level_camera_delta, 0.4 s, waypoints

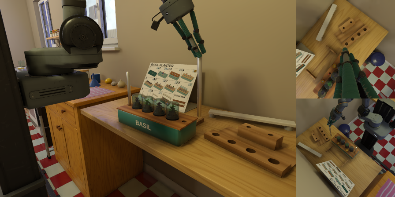R 181 18 632, 51 86 7, 53 -25 -81, 17. Base. Camera 370, -1 28 96, 100 2 0

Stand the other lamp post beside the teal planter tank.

R465496509500499502496 B500501500
